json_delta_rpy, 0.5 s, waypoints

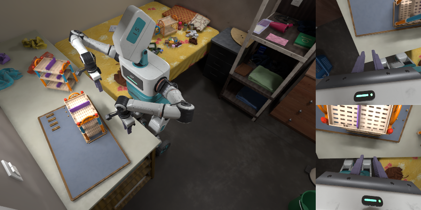R 317 -158 284, -4 1 -100, -16 -99 0, 37. L 380 220 262, 0 0 -100, -15 -99 0, 27. Base. Camera 650 701 1218, -44 -41 -80, -70 71 3

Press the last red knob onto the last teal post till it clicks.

{"right": {"position": {"x": -54.0, "y": -58.1, "z": -20.5}, "rotation": {"roll": -0.6, "pitch": -2.0, "yaw": 0.0}}, "left": {"position": {"x": 0.0, "y": -0.1, "z": -0.1}, "rotation": {"roll": 0.1, "pitch": -0.1, "yaw": 0.0}}, "base": {"forward": -0.1, "left": 0.0, "turn_left": 0.0}}
